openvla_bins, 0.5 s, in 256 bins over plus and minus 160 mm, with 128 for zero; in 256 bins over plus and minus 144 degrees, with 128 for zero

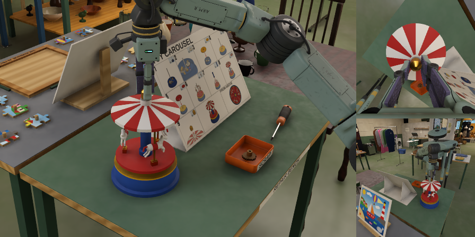R -78 -72 1191, -3 85 52, -20 -51 83, 25. Base. Camera 835, 4 -85 -52

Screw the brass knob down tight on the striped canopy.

128 128 129 126 174 156 40 128 128 128
